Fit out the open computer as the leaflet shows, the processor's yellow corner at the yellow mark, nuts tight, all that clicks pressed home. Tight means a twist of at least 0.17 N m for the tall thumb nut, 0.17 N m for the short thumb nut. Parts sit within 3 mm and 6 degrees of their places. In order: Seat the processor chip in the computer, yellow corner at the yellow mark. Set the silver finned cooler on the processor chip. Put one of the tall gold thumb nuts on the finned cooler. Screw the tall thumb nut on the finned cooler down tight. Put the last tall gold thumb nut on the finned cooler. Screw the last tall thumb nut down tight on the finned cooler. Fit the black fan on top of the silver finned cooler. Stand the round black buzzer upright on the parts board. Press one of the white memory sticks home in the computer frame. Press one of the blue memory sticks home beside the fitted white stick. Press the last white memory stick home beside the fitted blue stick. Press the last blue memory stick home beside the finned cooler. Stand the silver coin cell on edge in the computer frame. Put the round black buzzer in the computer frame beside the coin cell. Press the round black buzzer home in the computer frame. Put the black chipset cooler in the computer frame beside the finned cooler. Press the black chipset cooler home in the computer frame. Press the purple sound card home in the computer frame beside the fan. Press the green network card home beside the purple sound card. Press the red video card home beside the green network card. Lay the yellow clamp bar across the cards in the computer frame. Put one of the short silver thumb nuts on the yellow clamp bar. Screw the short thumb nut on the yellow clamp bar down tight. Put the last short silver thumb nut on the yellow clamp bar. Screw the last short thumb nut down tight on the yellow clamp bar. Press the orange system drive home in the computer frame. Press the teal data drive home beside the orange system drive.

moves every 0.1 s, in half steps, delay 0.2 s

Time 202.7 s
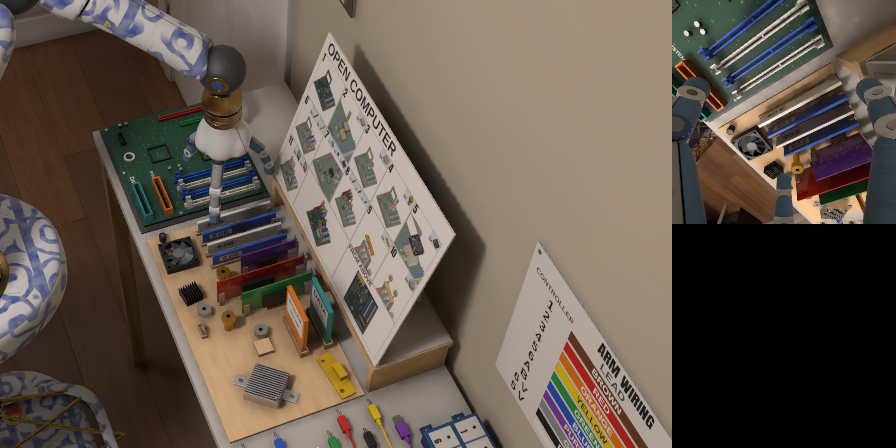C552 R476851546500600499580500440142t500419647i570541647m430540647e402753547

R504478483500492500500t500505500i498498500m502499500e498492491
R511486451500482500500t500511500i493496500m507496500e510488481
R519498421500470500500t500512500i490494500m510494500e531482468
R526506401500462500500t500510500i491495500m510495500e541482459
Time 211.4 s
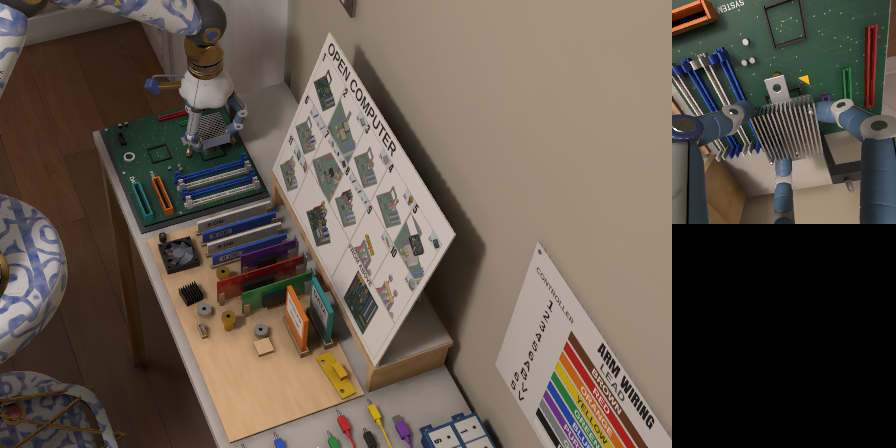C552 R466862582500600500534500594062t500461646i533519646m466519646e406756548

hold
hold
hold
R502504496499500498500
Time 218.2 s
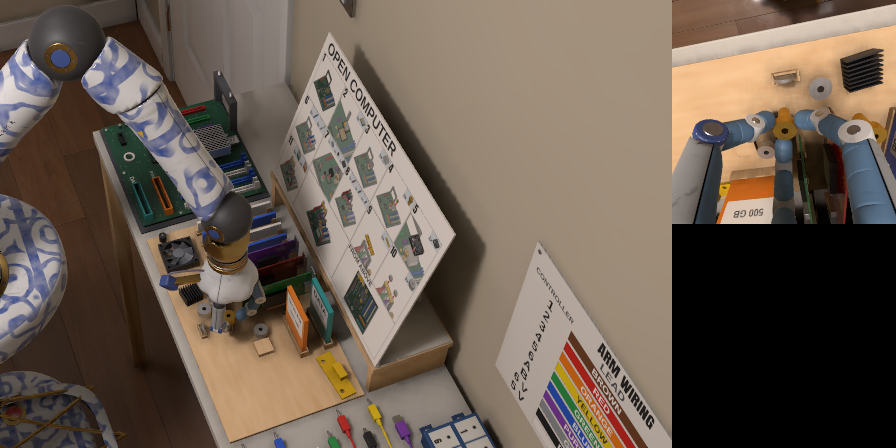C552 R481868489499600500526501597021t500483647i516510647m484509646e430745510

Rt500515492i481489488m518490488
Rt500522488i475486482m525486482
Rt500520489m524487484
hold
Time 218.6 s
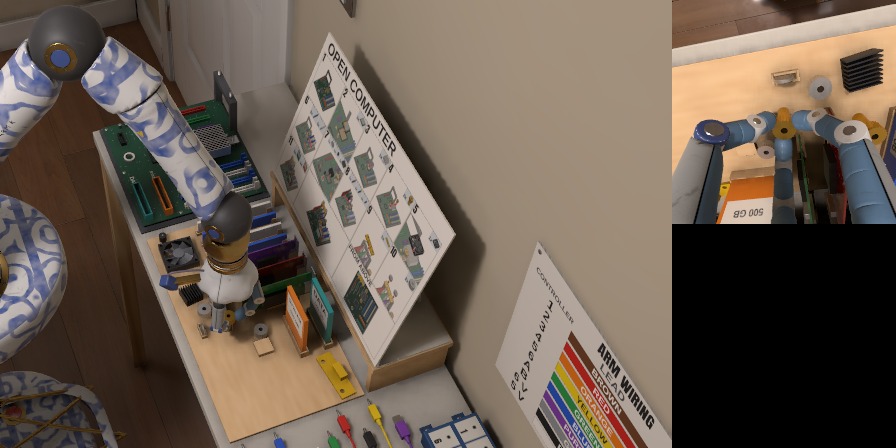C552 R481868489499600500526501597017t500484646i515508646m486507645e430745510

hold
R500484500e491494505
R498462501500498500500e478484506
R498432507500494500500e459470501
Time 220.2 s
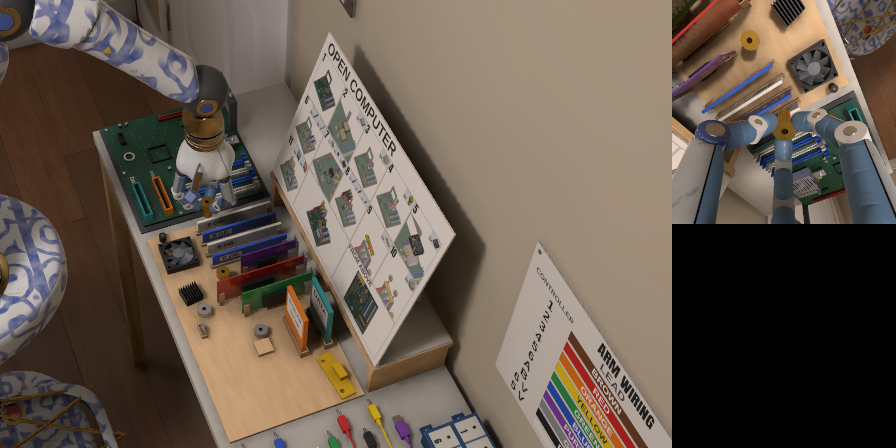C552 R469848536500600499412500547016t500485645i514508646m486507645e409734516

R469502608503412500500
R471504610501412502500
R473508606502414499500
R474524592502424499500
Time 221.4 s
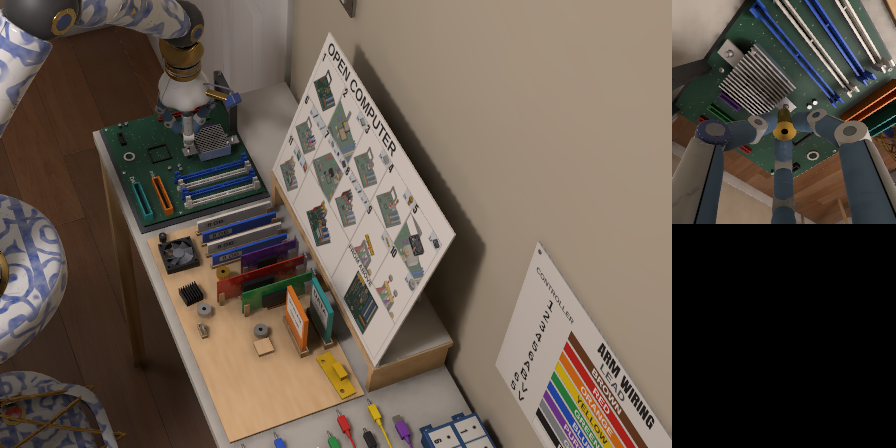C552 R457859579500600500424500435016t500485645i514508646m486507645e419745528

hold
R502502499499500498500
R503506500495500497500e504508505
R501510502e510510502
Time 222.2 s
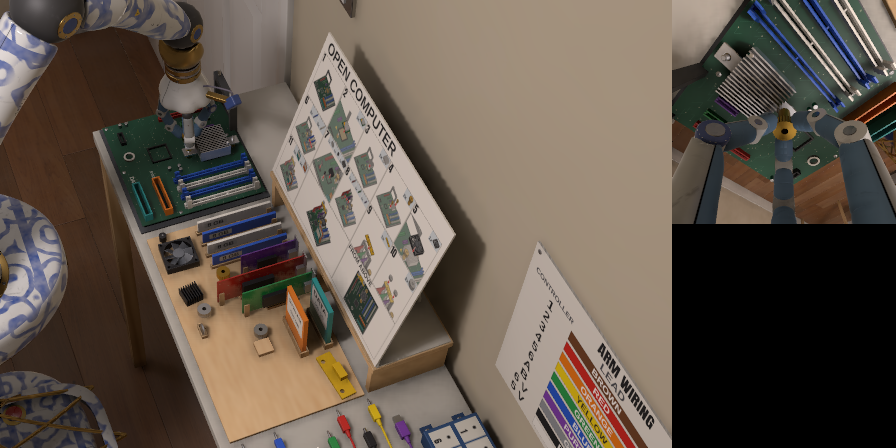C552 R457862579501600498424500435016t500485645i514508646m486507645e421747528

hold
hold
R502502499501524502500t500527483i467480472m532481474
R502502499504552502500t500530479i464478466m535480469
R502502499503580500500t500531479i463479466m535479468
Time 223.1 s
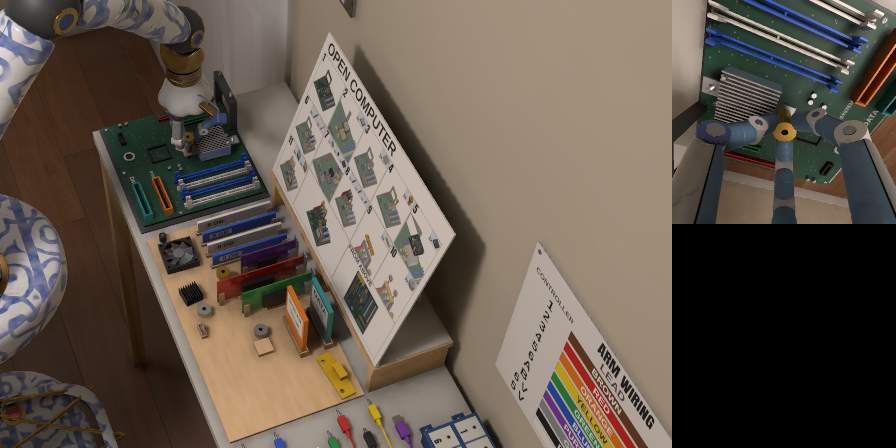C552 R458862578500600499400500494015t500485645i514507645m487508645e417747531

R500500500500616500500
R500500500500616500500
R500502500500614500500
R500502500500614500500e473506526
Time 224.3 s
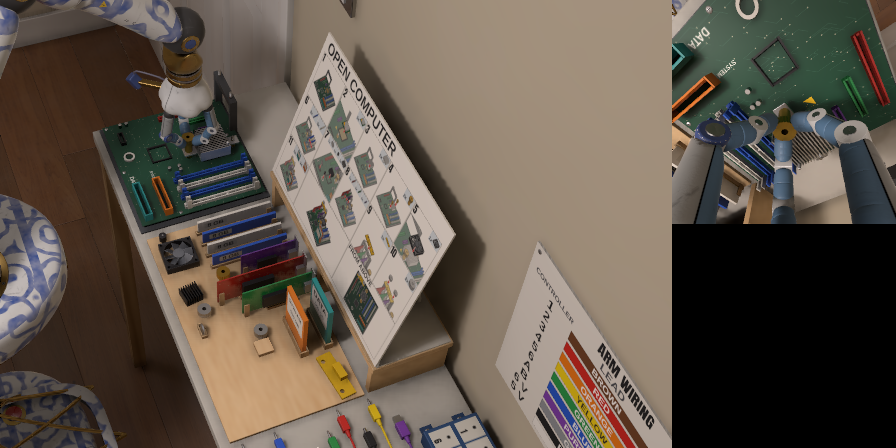C552 R457862578500600500581500559015t500485645i514508645m487507645e400751547

R502502499500614500500
R503502500500616500500e473522526
R504502499499616498500
R503502497499616498500
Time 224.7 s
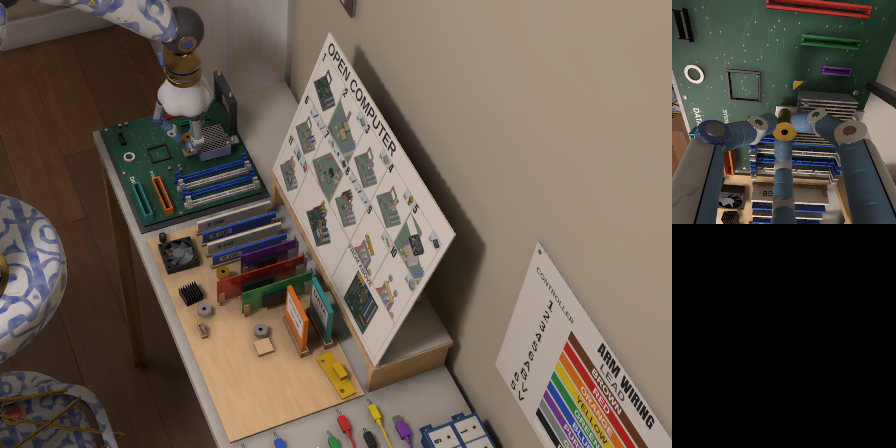C552 R457862579500600500598500478015t500485645i514508645m486507645e395755552

R503502497502616499500
R503502497500616500500e475528527
R503502497499616498500
R503502497499616498500
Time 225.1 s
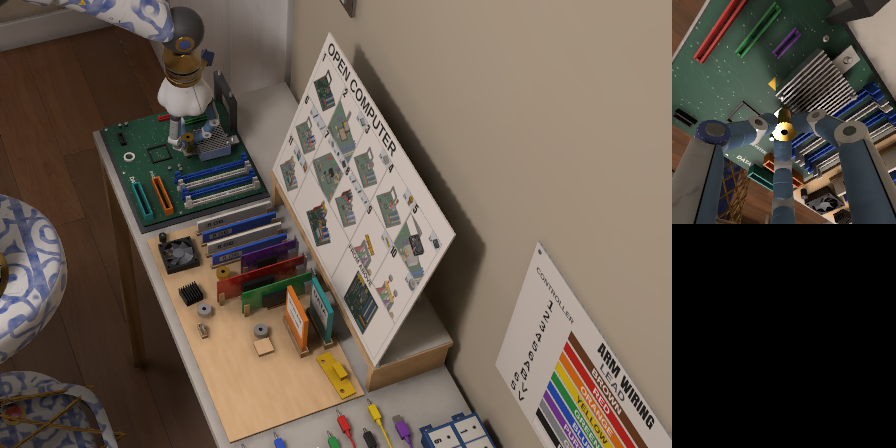C552 R457862579500600500547500412015t500485645i514508645m486507645e389760557

R505502496500612500500
R505502496500592500500
R503502497500568500500t500524485i472482477m530484478e489524515
R502502496500536500500t500508496i490493494m512494494
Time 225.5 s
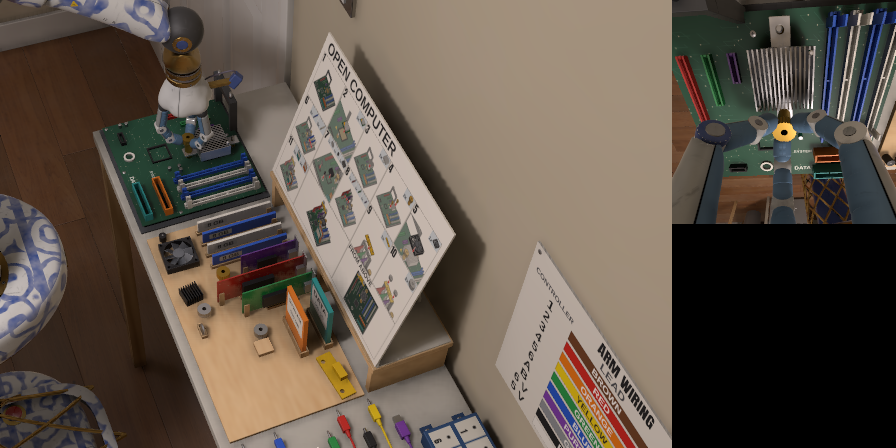C552 R457862579500600500468500405015t500485645i513509645m485506645e386765561

R502502496499512498500t500499500i501500500m501500500
Rt500499500i501500500m500501500
Rt500499500i502500500m500501500
Rt500499500i501500500m500501500
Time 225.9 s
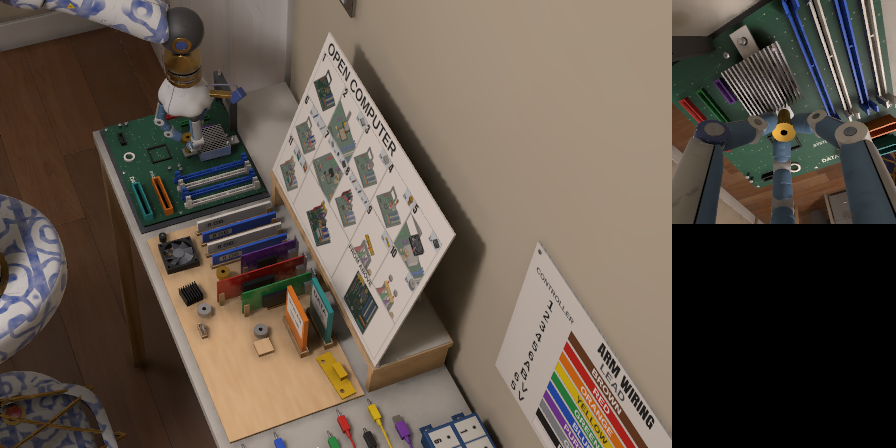C552 R457862579501600500446500416018t500483645i514509645m484507646e384767562

R502502499i501500500m501500499
Rt500500499
hold
hold
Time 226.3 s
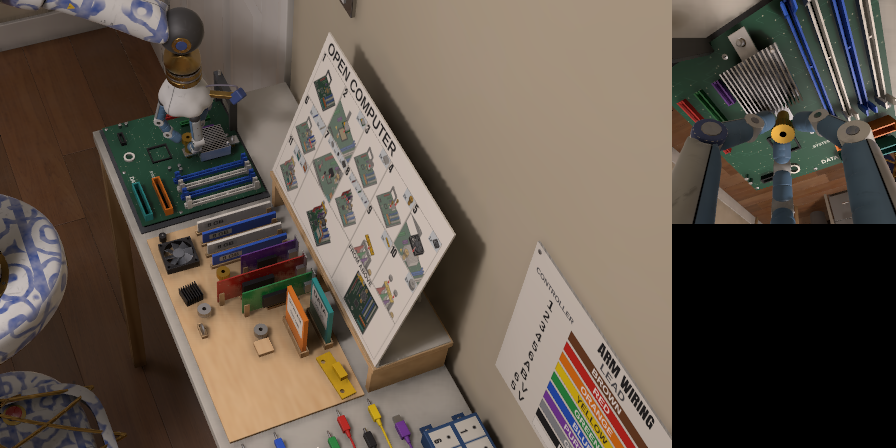C552 R457862579501600499447500415021t500482645i515510645m482508646e384767562

hold
R500482500m502500499
R498466501501496502500m503499499
R498472501501476502500
R498490501498452501500t500499502i500499501m501501501
R500498500498422501500t500501502i498498501m502500501
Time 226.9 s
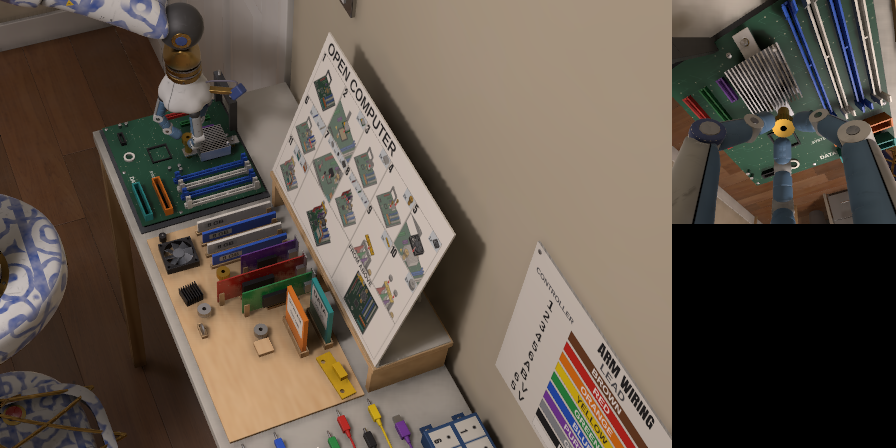C552 R457858579501600500450500414020t500482645i515510645m484508645e384764560

R499500498500396500500
R499498498500386500500t500504501i496498501m503499501e517474480
R500498500500386500500t500505500i496498500m504499501
R500500500500384500500t500505500i496497500m504498500
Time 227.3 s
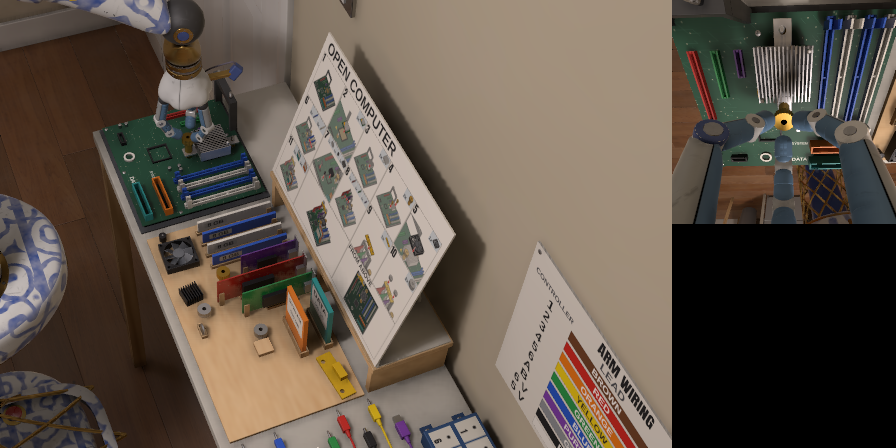C552 R457858579500600500509500400018t500482647i514508647m485508646e387759556

R500500500500384500500t500506500i495497500m505497500
R500498500500386500500t500505500i495497500m505497500e523480478
R500498500500386500500t500505500i495497500m504497500
R500500500500386500500t500506500i495497500m505497500
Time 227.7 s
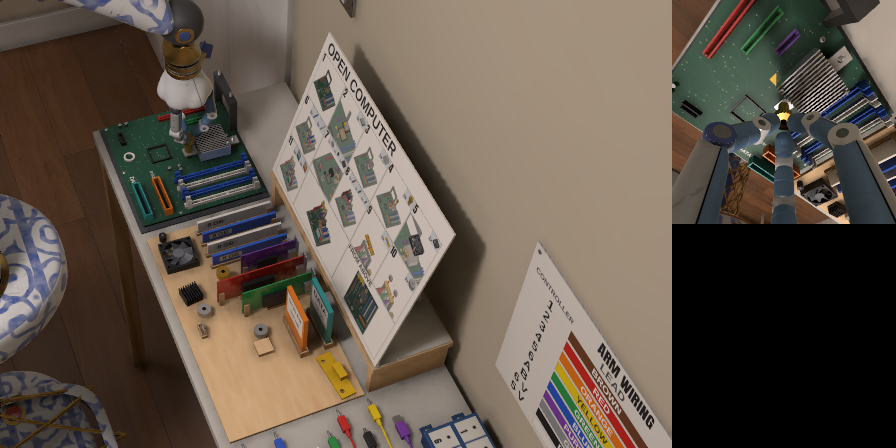C552 R457858579500600499581499442007t500489647i509505647m490506647e392754551

R500498500501386502500t500504498i495497497m505497497
R500498500501384502500t500508496i490494494m510495494e523484478
R500498500500384500500t500505497i493496496m507496496
R498500501500386500500t500505498
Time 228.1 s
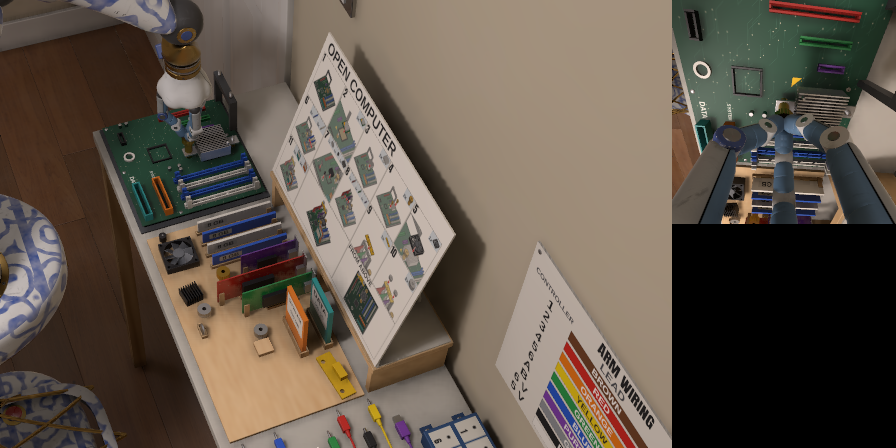C552 R457858579500600500598500522000t500492647i506504647m493504647e398750546

R500500500500386500500
R500498500500386500500m506497497
R500498500500384500500
R500500500500384500500e521494482
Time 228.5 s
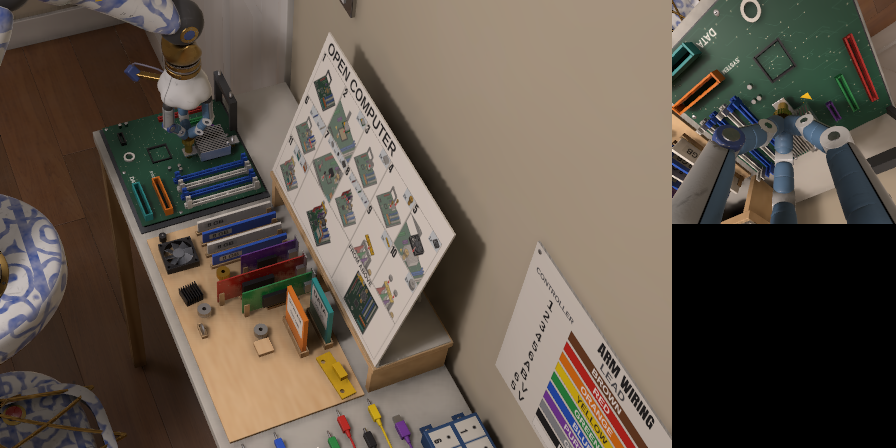C552 R457858579500600500548500588000t500493647i506504647m493504647e403747541

R500500500500386500500
R500500500500386500500m506496497
R502498499500386500500
R500498500500386500500
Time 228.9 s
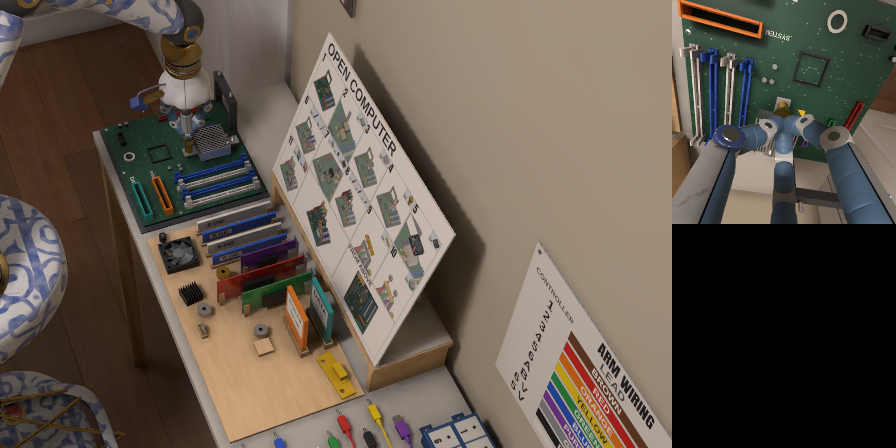C552 R457858579500600500465500594000t500493647i506504647m493504647e408746536

R498500501500390500500t500504498
R500500500502410499500e514498485
R500502500502434499500i494497497
R499508498500464500500
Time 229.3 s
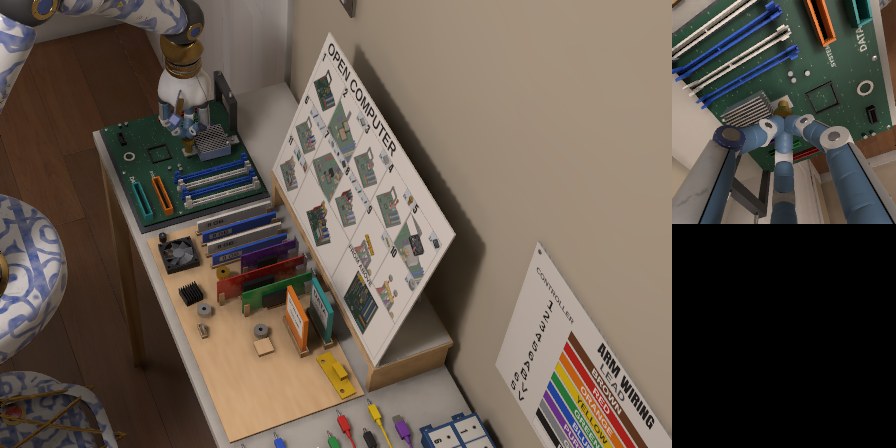C552 R457858579500600499408500539000t500493647i506504647m493504647e413745532

R499516498500492500500
R500514500500524500500
R500514500500552500500t500510494i487493492m512493492
R500514500498584501500t500522485i472484477m527484477
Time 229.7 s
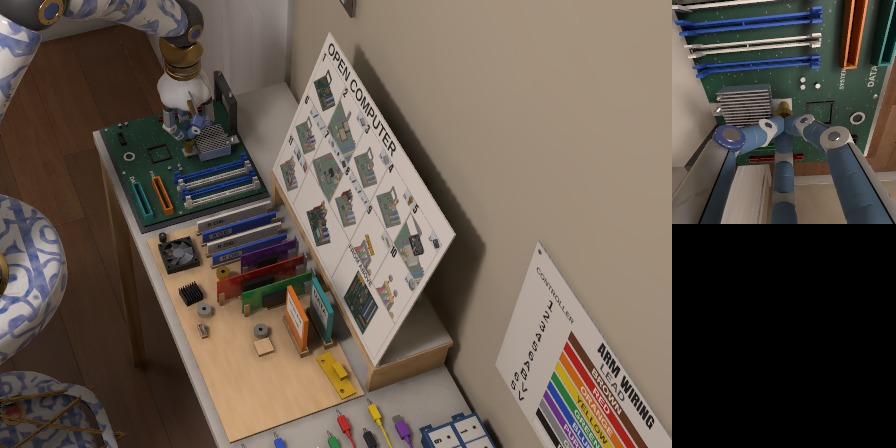C552 R457859579501600500402501520000t500493647i506503647m493503647e414745532

R502514499498608501500t500533474i462478459m538478460
R502514499500620500500t500533473i461478457m539478458e475510529
R500512500500622500500t500532475i462478459m538478460e474510531
R500512500500622500500t500532475e475512529
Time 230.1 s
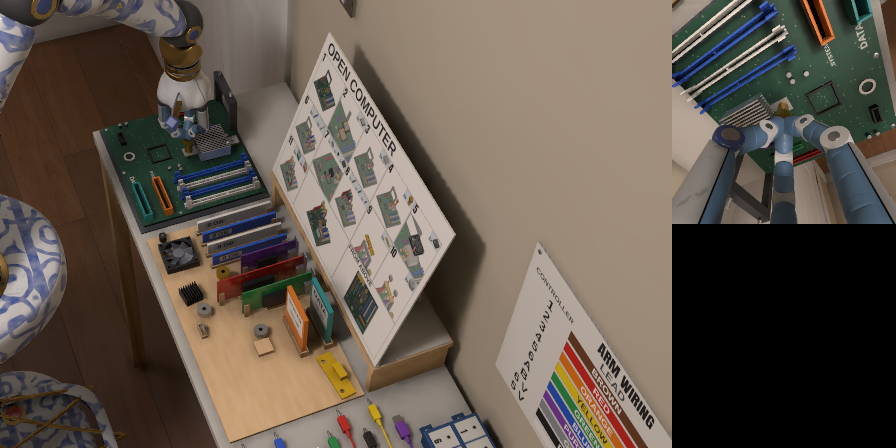C552 R457859579500600500433500574000t500494646i505503646m495503646e409746536

R500512500498622501500m538478459e476512531
R500512500498622501500e476514531
R500512500500622500500e475516529
R499512498500622500500e474518528
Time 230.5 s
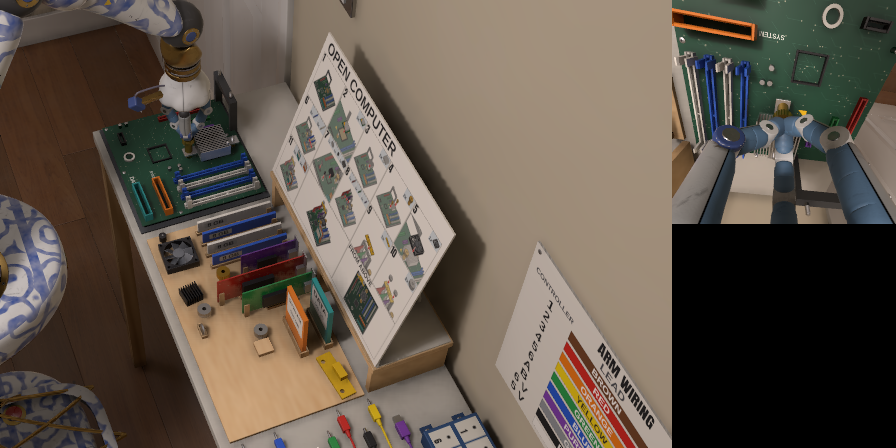C552 R457859579500600500515500599000t500495645i505503646m495503646e404747541

R499512498500622500500e475518529
R499514498498622501500e475520529
R499514498498622501500e475522532
R499514498500622500500e474524531
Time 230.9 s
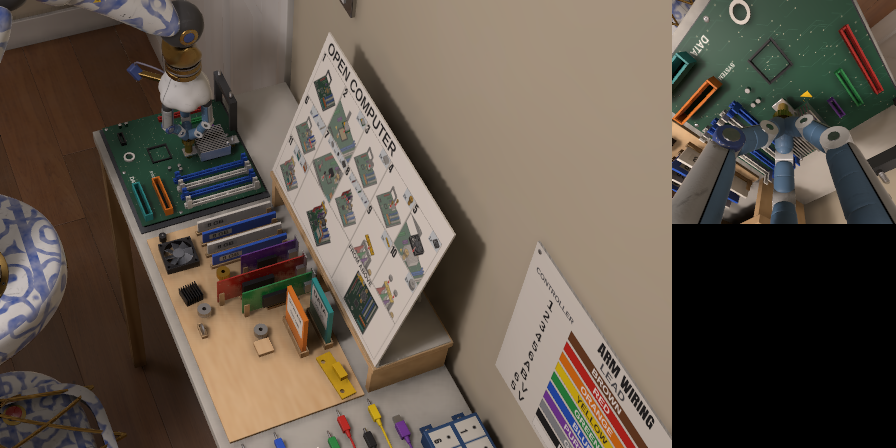C552 R457859579500600500586500552000t500495645i505503646m495503646e398750546

R499514498500622500500e474526531
R497514500500622500500e474528531
R498514501498622501500e475530529
R498514501498622501500e476532531
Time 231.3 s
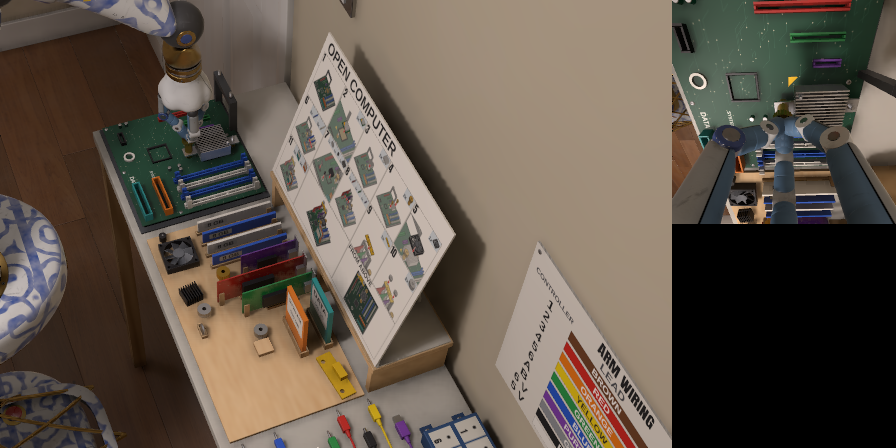C552 R457859579500600500594500467000t500495645i505503646m495503646e393754552

R498514501500622500500e475532529
R498514501500622500500e475534529
R498514501500622500500i462478459e478536527
R498514501500622500500e480536525
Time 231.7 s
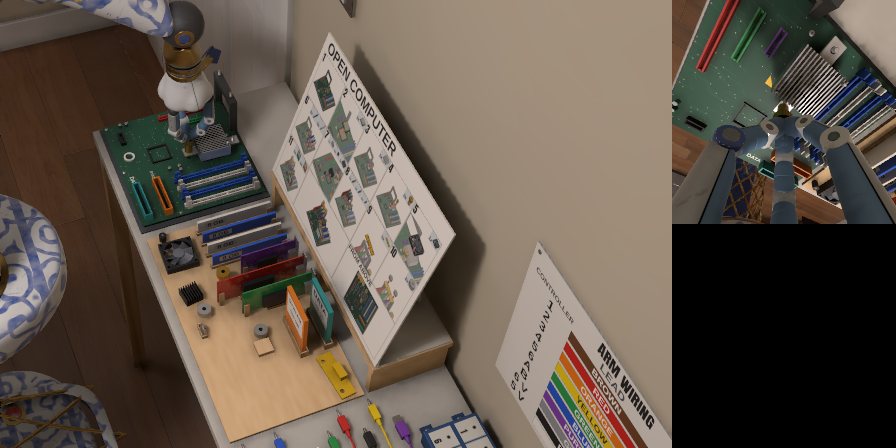C552 R457859579500600500534500406000t500495645i505503646m495503646e387760557

R500514500500622500500e480538525
R501514502500622500500e484538524
R501514502500618500500e486538523
R501514502500598500500e487534519
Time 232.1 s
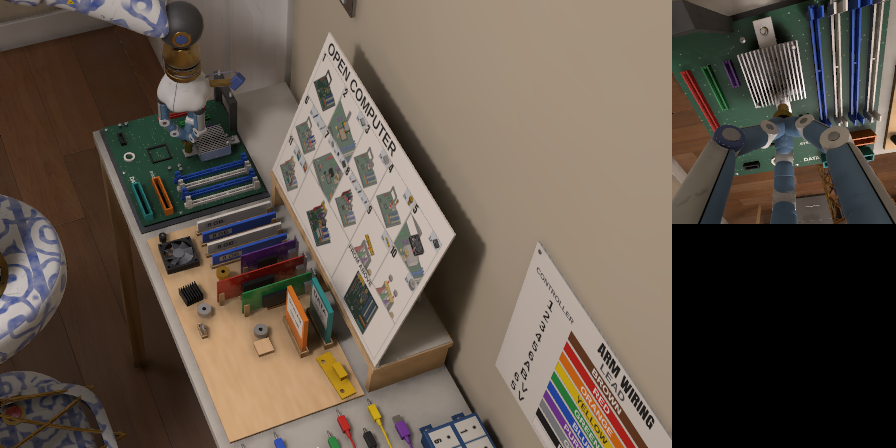C552 R457859578500600500450500414000t500495645i505503646m495503646e383766562

R501514502500572500500
R501514502500540500500
R501514502500516500500
hold
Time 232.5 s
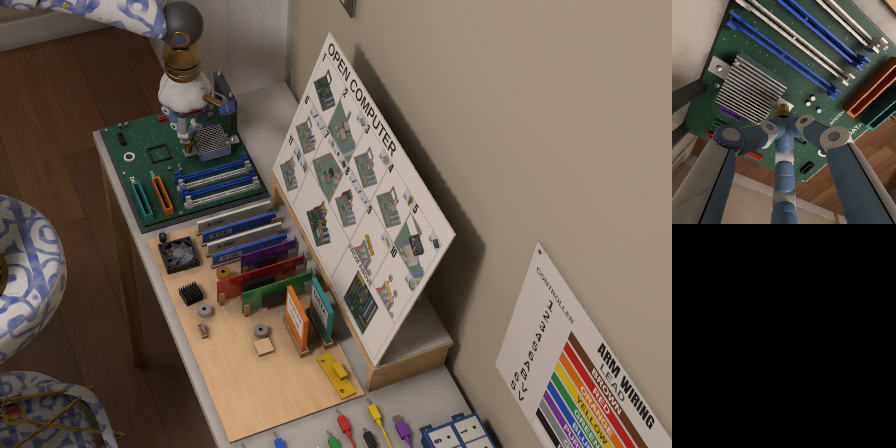C552 R457859579500600500408500460000t500495645i505503646m495503646e381770564

hold
R501502502
R501494502500496500500
R501492502500476500500
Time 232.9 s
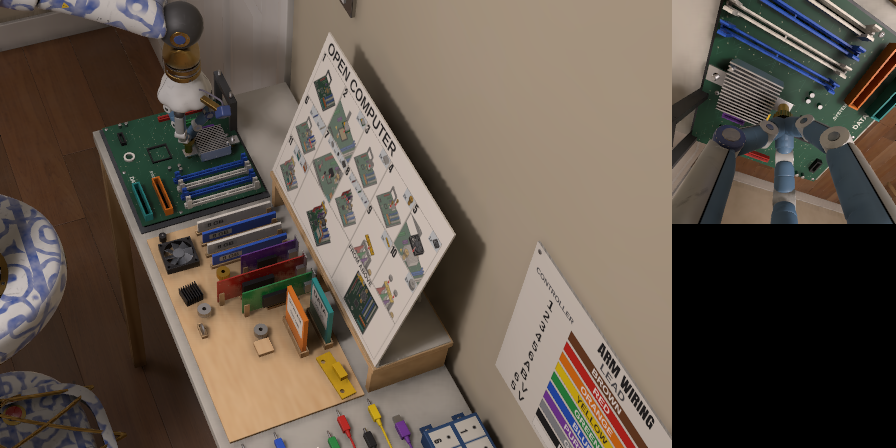C552 R457859579500600500407500462000t500495645i505503646m495503646e381770564

R500492500500450500500
R500498500500420500500
R500498500500396500500e511476485
R498498501500382500500
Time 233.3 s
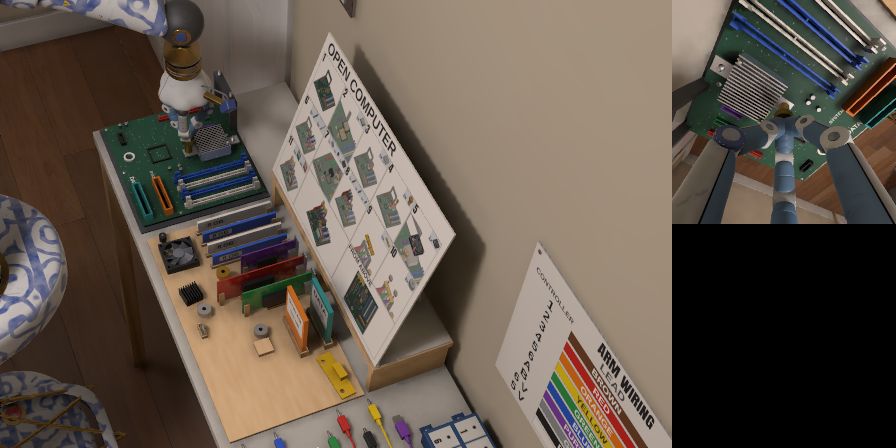C552 R457858579500600500420500440000t500495645i505503646m495503646e383767562

R498500501500380500500
R500500500500382500500t500527480i466480467m533481468
R500500500500382500500t500522485i472484476m527485476e519472479
R500498500500380500500t500516490i478488484m521489484
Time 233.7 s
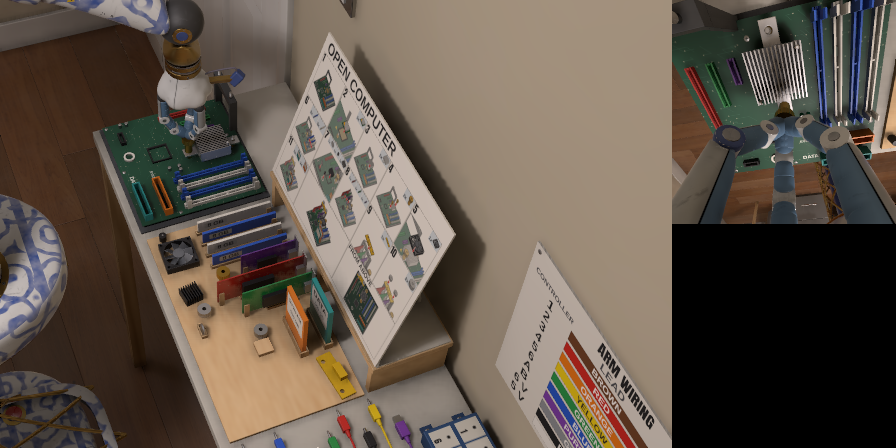C552 R457858579500600499493499400000t500495645i505503646m495503646e386760557

R500498500500380500500t500509494i486493491m513493491
R500498500500380500500t500502498i494498497m505498497e523476478
R500500500501380502500t500501499i497499498m503499498
R500500500501380502500t500501499m503499498
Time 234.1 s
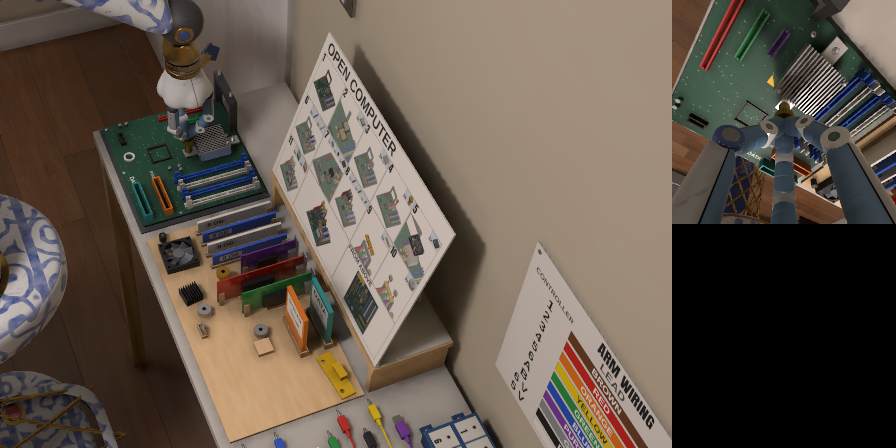C552 R457858579500600499572499431000t500494646i505504646m494503646e391755553

R502500499500382500500
R500498500500382500500e522484476
R500498500500380500500
R500500500500380500500
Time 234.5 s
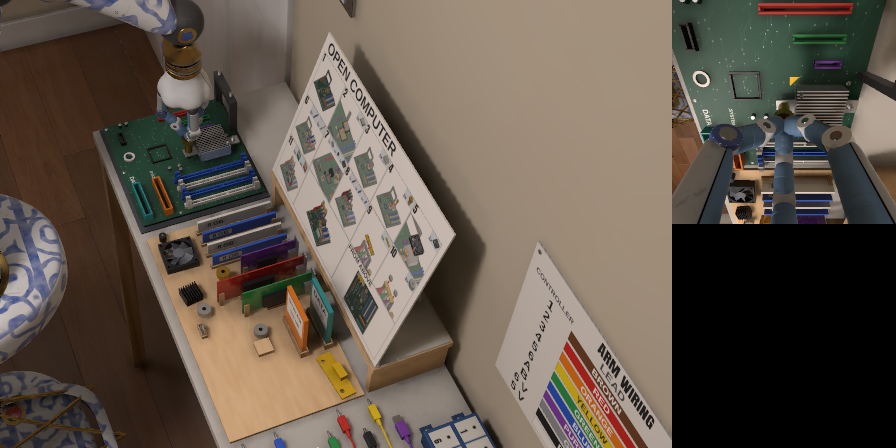C552 R457858579500600499599500512000t500492646i506504647m493504646e397750547

R500500500500382500500
R500500500500382500500t500503498e524488479
R500498500500380500500
R500500500500380500500t500503499
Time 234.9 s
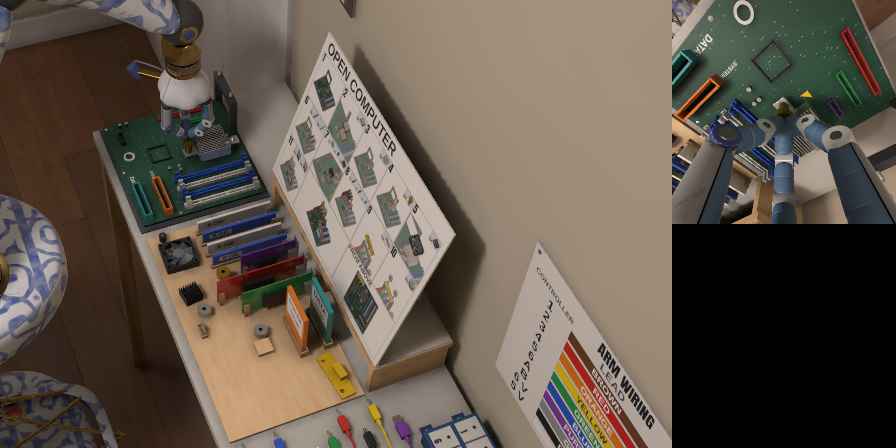C552 R457858579500600500554500584000t500492646i506504647m493504646e402747542

R500500500500382500500t500503499
R499500498500382500500e523494480
R499498498500382500500
R500498500500382500500
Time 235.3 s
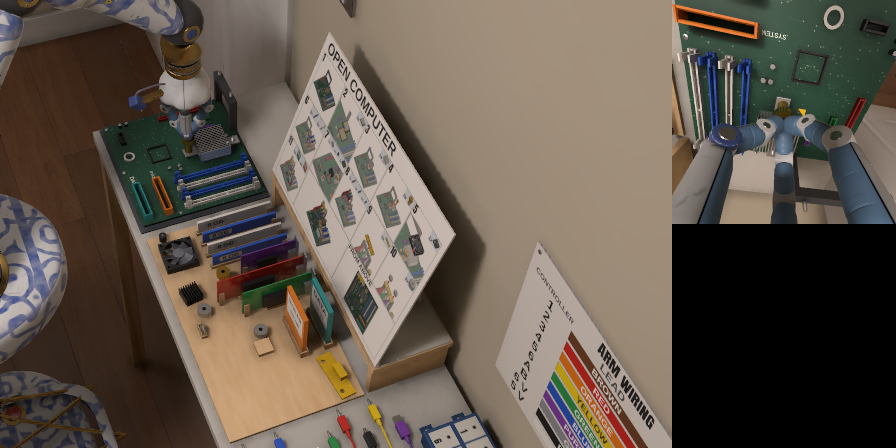C552 R457858579500600500469500595000t500492646i506504647m493504646e408746537

R501500502500386500500
R500500500500404500500
R500502500500432500500
R500508500500464500500
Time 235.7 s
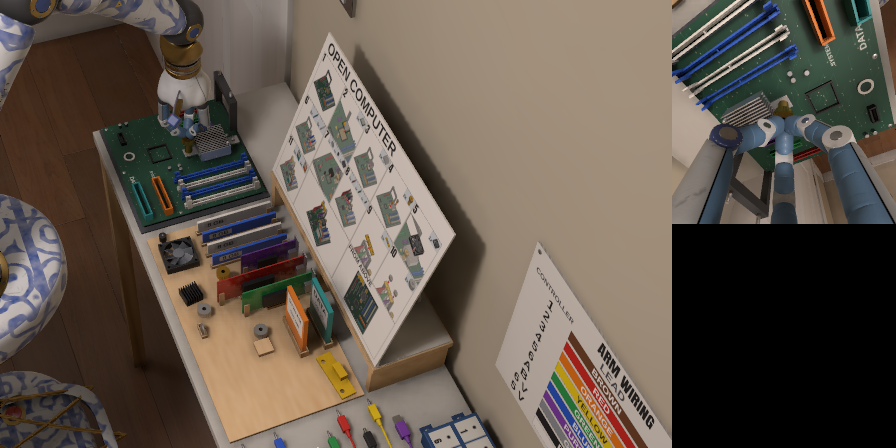C552 R457858579500600500408500540000t500492646i506504647m493504646e413745532

R500516500500492500500e499508508
R499514498500522500500
R499512498500550500500
R499512498500584500500t500515491i481490487m519490487
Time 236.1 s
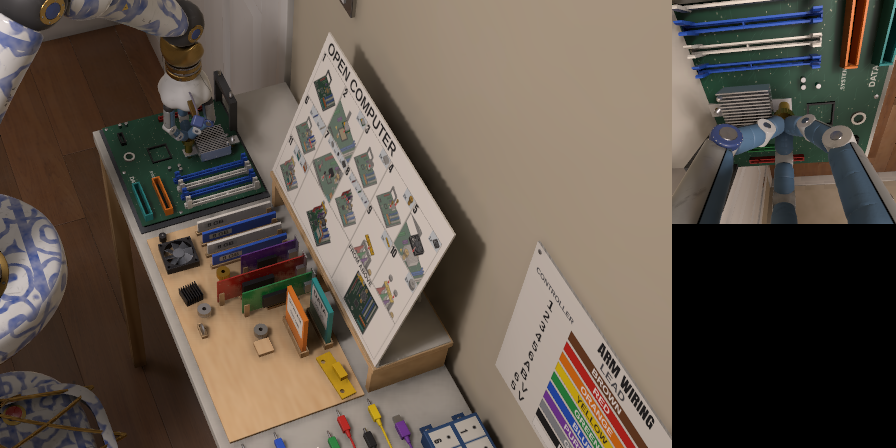C552 R457859579500600500402500520000t500492646i506504646m493504646e413746533

R499512498498608501500t500527482i468482471m532482471
R500512500500620503500t500533475i462479459m538478460
R500512500500622500500i462479460e474510531
R500510500500622500500t500500502i499500502m501499502e471512533
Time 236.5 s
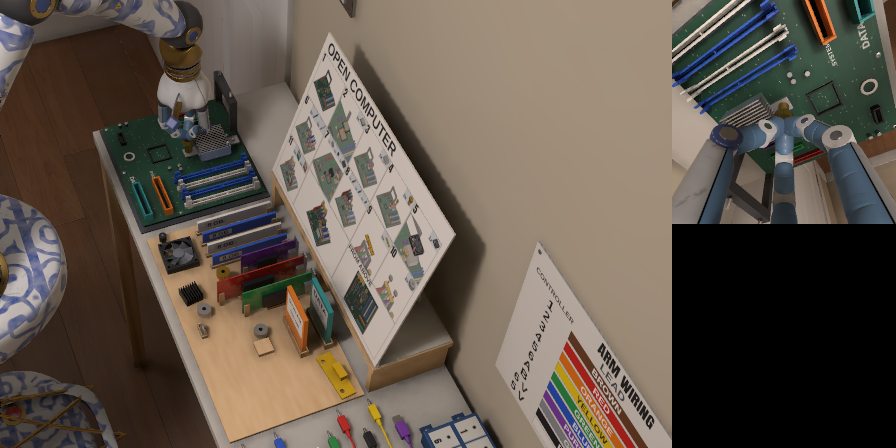C552 R457859579500600500433500574000t500495645i505503645m495503645e410746536

R498510501498622501500t500506496i490494493m510494493
R499512498500622503500t500519487i475485479m525485479
R499514498500622500500t500532474i462478459m537478459
R497512500500622500500
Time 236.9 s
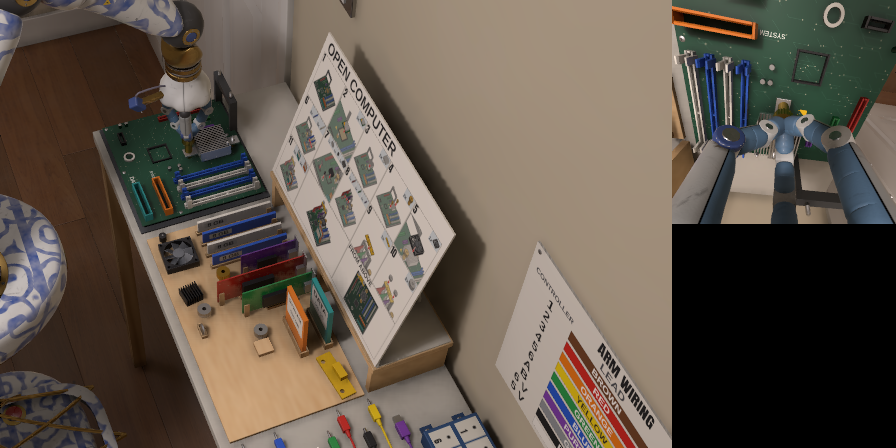C552 R457859579500600500515500599000t500494646i506503646m494504646e404748541

R497512500498622501500t500530476i463479461m536478461e472520532
R499512498500622503500e471522533
R497512500500622500500
R497512500500622500500
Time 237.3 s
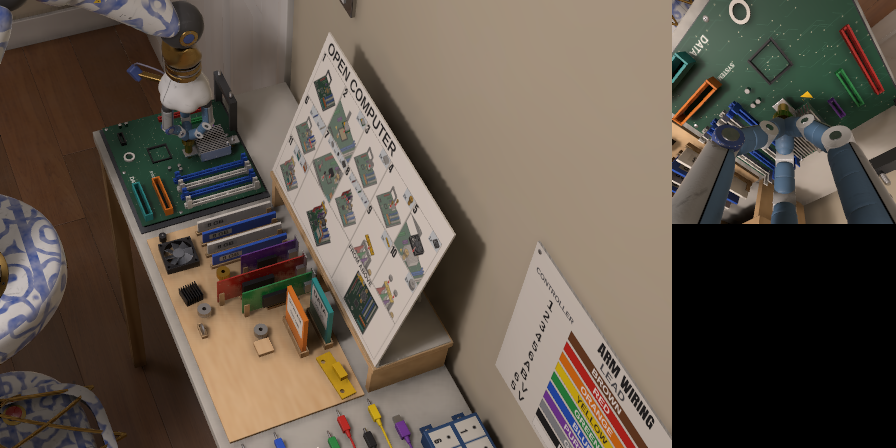C552 R457859579500600500586500552000t500495645i505503645m495504645e398751547

R497512500498622501500
R500512500498622501500
R498512501500622500500e472532532
R497512500500622500500e471534533
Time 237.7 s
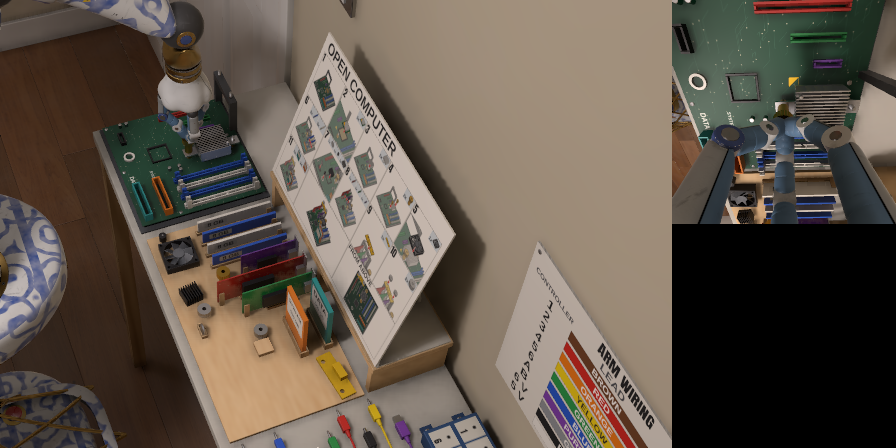C552 R457859579500600500594500467000t500495645i505503645m495504645e393755552

R498512501500622500500e474534531
R498512501500622500500e478534527
R498512501500622500500e480536525
R500512500500622500500e480536525
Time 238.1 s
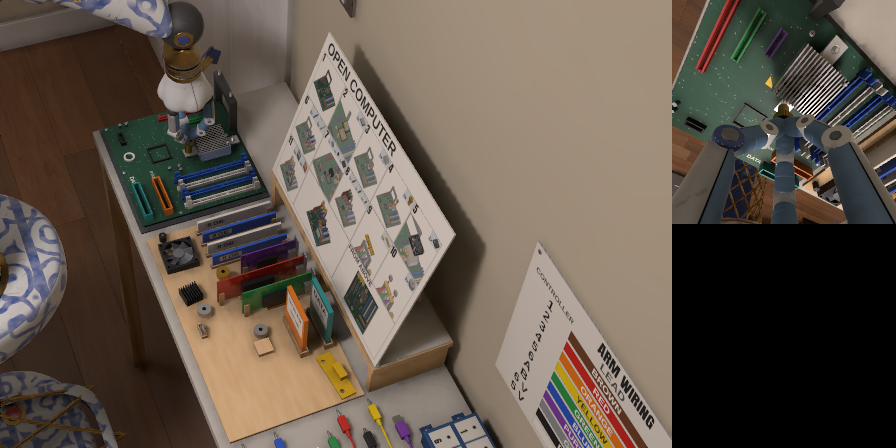C552 R457859579500600500534500406000t500495645i505503645m495504645e387760558

R500512500500622500500e483538526
R501512502500622500500t500530477m536478462e484538524
R501512502500618500500m536478461e484538522
R501512502500598500500e489532518
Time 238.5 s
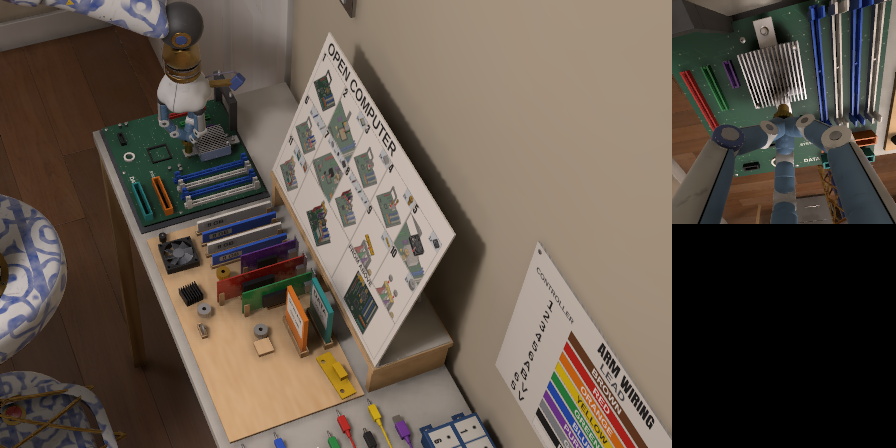C552 R457859579500600500450500414000t500495645i505503645m495504645e383767562

R501512502500572500500e492524512
R501512502500540500500
R501512502500516500500
hold
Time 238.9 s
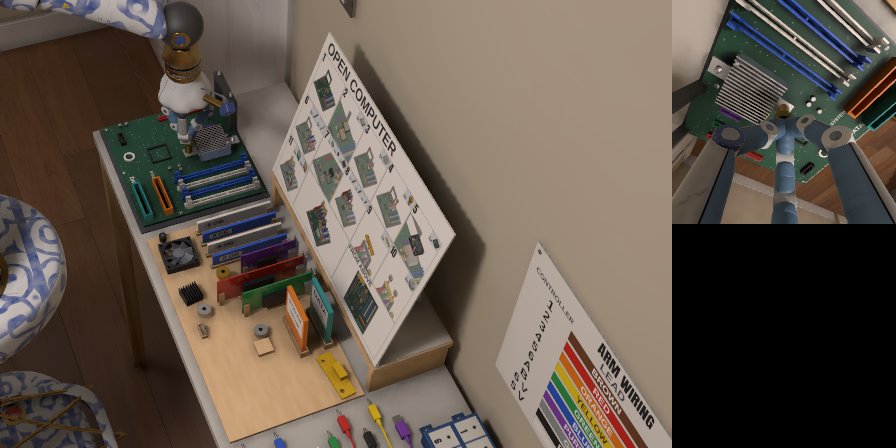C552 R457859579500600500408500460000t500495645i505503645m495504645e381771564

hold
R501502502
R501492502500496500500
R501490502500476500500
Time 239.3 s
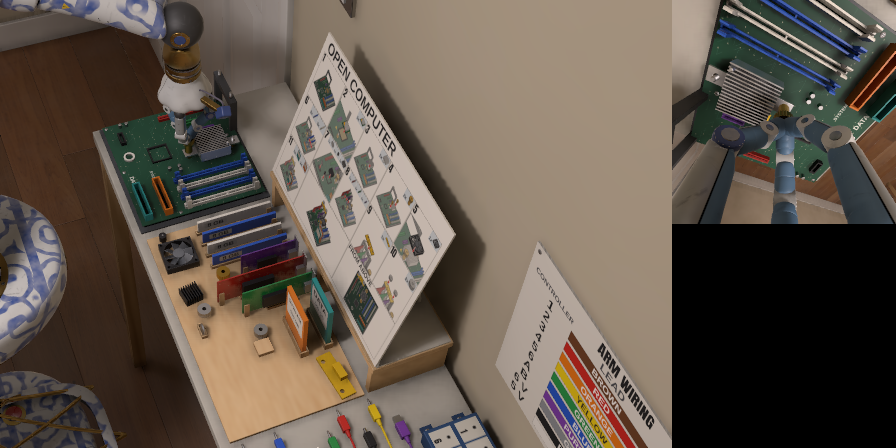C552 R457859579500600500407500462000t500495645i505503645m495504645e381771564

R500492500500450500500t500530476
R500498500500420500500
R500500500500396500500e512476487
R497500500500384500500
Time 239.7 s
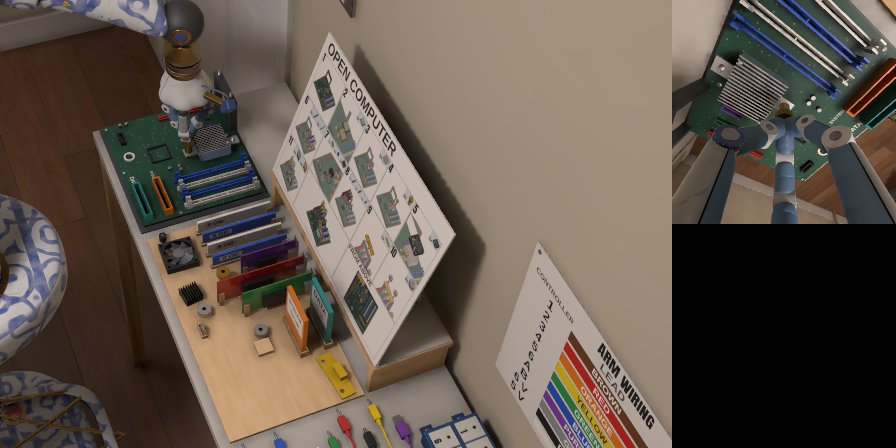C552 R457858579500600499420500440000t500495645i505503645m495504645e382767562

R498498501500380500500
R500498500500380500500t500529476m536479461e519470479
R500498500500380500500t500525481i468482469m531482469
R499500498500380500500t500519487i474486478m525485478
